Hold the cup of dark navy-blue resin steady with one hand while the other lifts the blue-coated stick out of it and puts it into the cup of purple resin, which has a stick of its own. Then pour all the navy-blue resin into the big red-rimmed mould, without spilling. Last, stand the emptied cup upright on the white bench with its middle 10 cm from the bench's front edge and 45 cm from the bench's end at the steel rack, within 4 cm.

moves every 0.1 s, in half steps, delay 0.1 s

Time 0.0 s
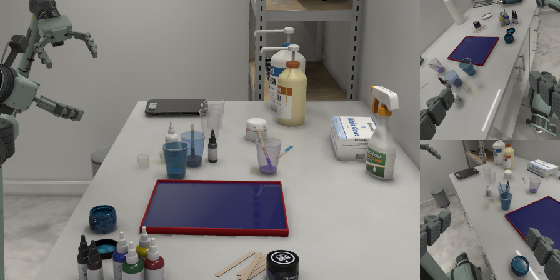C519 R425575530539542582579529447116e405623438 L408575638548551429414512450116e343618703

hold
R502500501
R506498508500498500500
R513496519502492501500e512498510
R523494532501488503500e520492517
R533492544501486503500e526486523
R543494557501484503500e533486529
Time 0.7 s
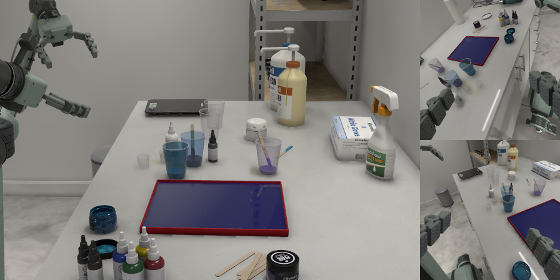C519 R428574534535542584582530451116e408622441 L408575638548551429414512450116e343618703

R551498572501482503500e541486538
R558504585501480503500e543480545
R564512597499482502500e543478549
R570522605498484499500e540470552
R572536612495486496500e539470556
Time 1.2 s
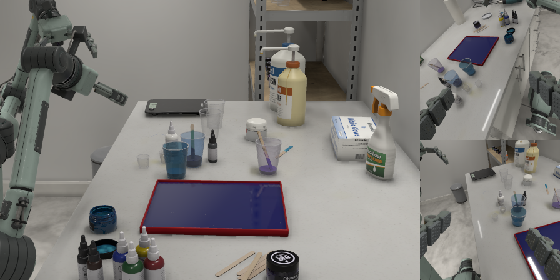C519 R443574556518543588588533466116e420616452 L408575638548551429414512450116e343618703

R573550615493488496500e537466562
R575562615490492493500e533464563
R575572609488496490500e529464563
R572576598487498488500e523466561
R569580582484500485500e518468558
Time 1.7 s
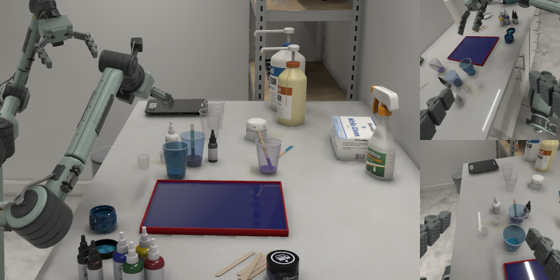C519 R464589587510551585593526474116e430607470 L408575638548551429414512450116e342618703

R565578568484502483500e513466554
R559572554485502481500e509470547
R550562541486502483500e505476539
R542550528488502486500e503478532
R532536518491502489500e501484523
